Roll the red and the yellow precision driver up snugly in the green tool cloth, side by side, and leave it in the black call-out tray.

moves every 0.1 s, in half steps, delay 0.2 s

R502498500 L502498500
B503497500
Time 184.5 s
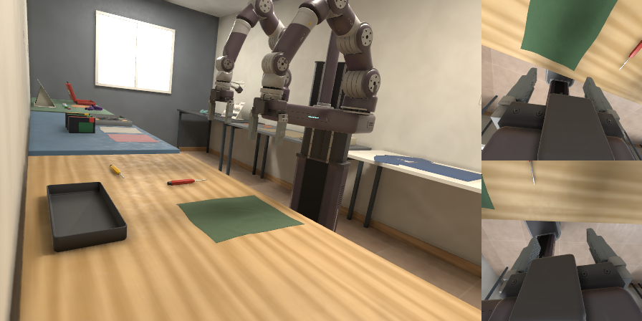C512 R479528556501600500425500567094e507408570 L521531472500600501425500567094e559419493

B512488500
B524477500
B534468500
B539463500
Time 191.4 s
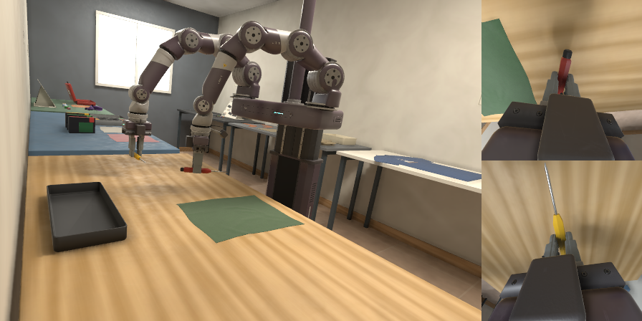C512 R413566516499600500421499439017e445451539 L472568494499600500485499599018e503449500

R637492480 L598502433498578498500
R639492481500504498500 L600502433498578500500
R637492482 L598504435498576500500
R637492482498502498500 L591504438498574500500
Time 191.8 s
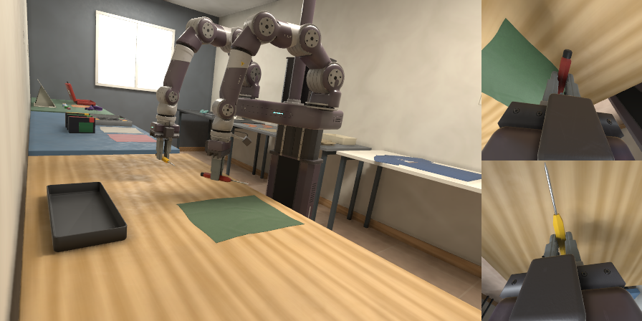C512 R441565512499600500420499440017e459443532 L491569480499600501540500592018e511445488

R637494480498502498500 L579502445498568498500
R637494480 L563502456498560498500
R635494482501502496500 L538500475498538500500
R632492483
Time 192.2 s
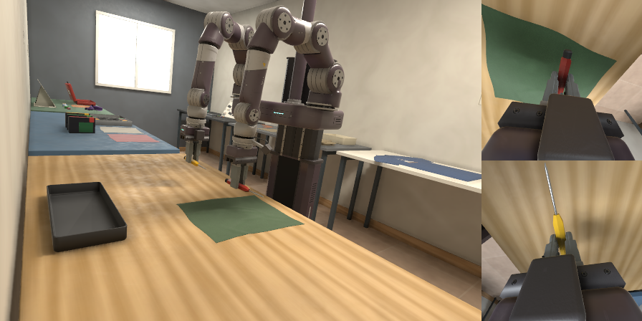C512 R468563508499600500419499442017e477439526 L507570468500600500579500562018e519444476

R615492488498502498500
R594494491
R556498496500502498500
hold
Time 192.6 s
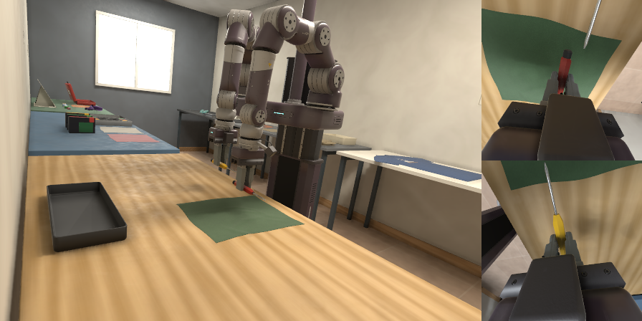C512 R493562506499600500418499443017e494437522 L509570467500600500582500557018e520444475

hold
R500498502
hold
hold
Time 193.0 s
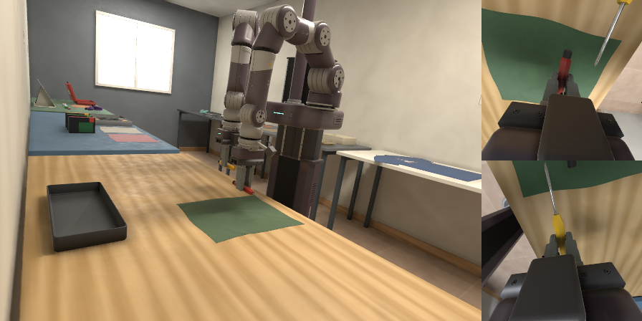C512 R494562505500600500418500443017e496437522 L509570467500600500582500557018e520444475

L501498504
R500500502 L501498504
hold
hold
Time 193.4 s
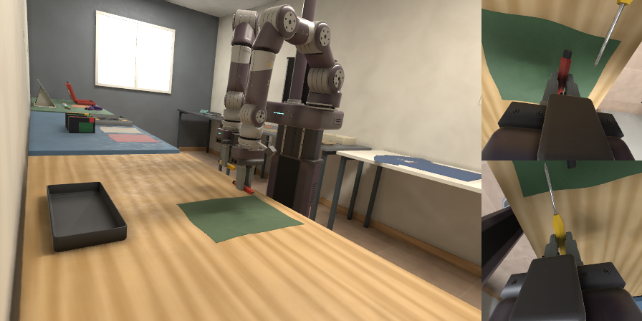C512 R494562505500600500418500443017e496437522 L509570467500600500582500557018e520444475

hold
L507524497
L511548494
L509554496
L504546499500498500500
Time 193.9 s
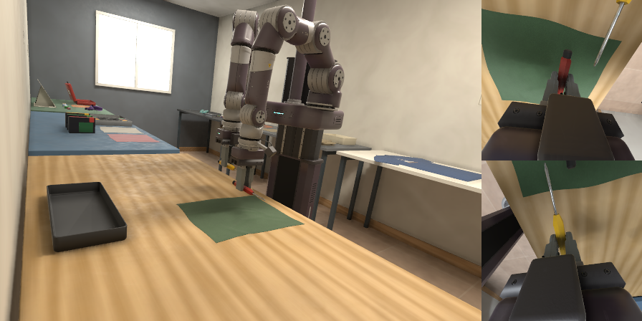C512 R494562505500600500418500443017e496437522 L510573467500600500582500557018e519449473

L502536500
L502526502
Re500500498 L502512502e507516506
hold
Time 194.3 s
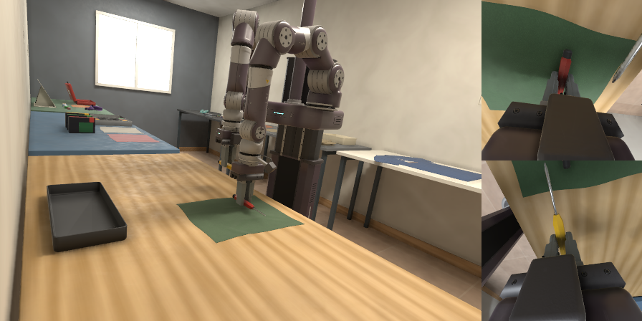C512 R494562505500600500418500443017e496437522 L511583466500600500582500558018e518457472

hold
hold
hold
hold
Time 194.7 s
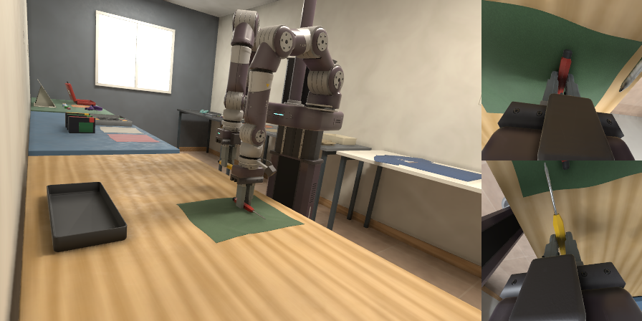C512 R494562505500600500418500443017e496437521 L511584466500600500582500557018e519457473

hold
L498498500
hold
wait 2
L502500502500500500510
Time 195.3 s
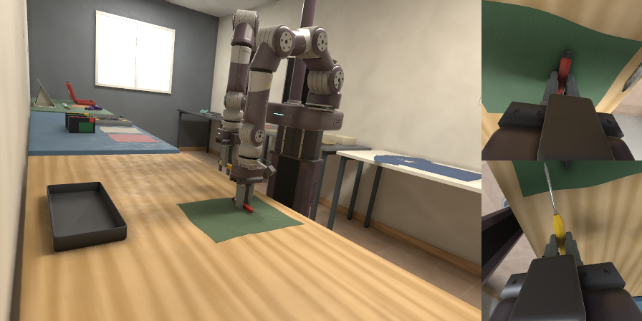C512 R494562505500600500418500443017e496437521 L510584466500600500582500557018e519458472

L502500502500500500508
hold
hold
L502482502
